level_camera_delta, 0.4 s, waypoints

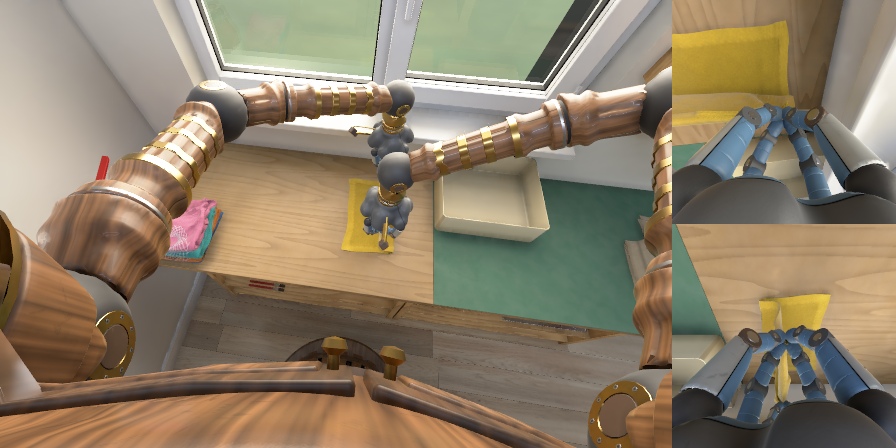R 130 776 403, 2 100 7, -59 -5 81, 4, tips 0 -10 179, 14 3 180, 3 14 180, -9 1 178. L 166 776 643, 6 99 13, -59 -7 80, 2, tips 0 7 178, 10 -4 180, -2 -15 179, -11 -1 180. Base. Camera 1774, 0 88 47, 100 0 0

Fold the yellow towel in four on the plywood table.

R553491489500500501496t500526482i461497470m497462471r535499473 L549491498503500501498t500474482i462504470m502537472r538501469 B500500500
